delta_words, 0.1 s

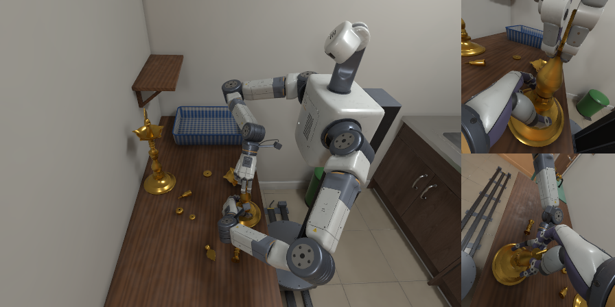R 97 740 672, 1 100 0, -26 0 -96, 22, tips 16 28 124, 24 64 125, 6 66 126, -10 42 56, -22 42 51. L 91 870 671, 61 64 47, 55 9 -83, 78, tips 15 0 124, 24 -93 126, 6 -93 126, -10 -40 66, -21 -39 60. Base. Camera 1721, 2 64 76, 100 -4 0

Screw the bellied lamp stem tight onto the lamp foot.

R left 3 away 1 cw 26 close 15t499509497i499494499m500491497r500500500l500500500 L away 1 tipaway 0t500501500i500500500m500500500r500500500l500500500 B500500500
